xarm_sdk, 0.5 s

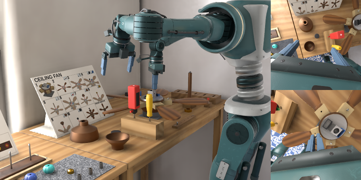R 472 -47 962, 3 6 -100, 72 -70 -2, 8. L 446 297 1102, 31 -15 -94, -42 -91 0, 110. Base. Camera -422 1430 1358, 55 -80 -23, -83 -56 -1
right.set_servo_cartesian([472.1, -47.3, 962.3, -178.9, -3.7, 45.7])
right.set_gripper_position(60)
left.set_servo_cartesian([445.9, 297.0, 1101.6, 180.0, -20.1, -25.0])
left.set_gripper_position(848)
base.move(0.0, 0.0, 0.0)

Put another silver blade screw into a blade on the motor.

right.set_servo_cartesian([549.5, -25.0, 927.2, -180.1, -12.1, 59.5])
right.set_gripper_position(0)
left.set_servo_cartesian([446.3, 297.1, 1102.2, 179.9, -20.1, -25.1])
left.set_gripper_position(850)
base.move(0.0, 0.1, 0.0)
